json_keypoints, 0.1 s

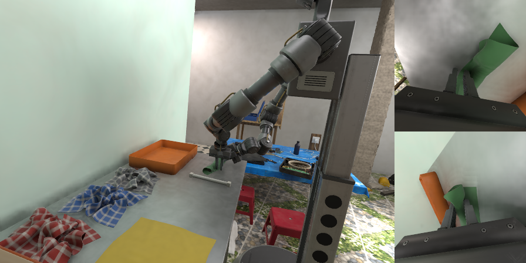R 442 -110 25, 83 3 -56, -56 -2 -83, 20. L 414 -1 15, 1 -22 -98, 100 4 0, 15. Base. Camera 143 1082 452, 35 -91 -21, -92 -38 8
{"right": {"points": [342.4, -113.7, 92.3, 452.9, -109.8, 41.7, 430.8, -110.6, 8.9]}, "left": {"points": [412.2, 25.3, 132.6, 430.9, 0.1, 15.4, 396.2, -1.3, 15.3]}, "base": [0.0, 0.0, 0.000]}

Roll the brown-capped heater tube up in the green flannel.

{"right": {"points": [342.9, -113.6, 92.8, 452.8, -109.8, 41.2, 432.0, -110.5, 10.2]}, "left": {"points": [406.0, 24.3, 130.5, 423.2, -0.9, 13.2, 390.0, -2.2, 13.3]}}
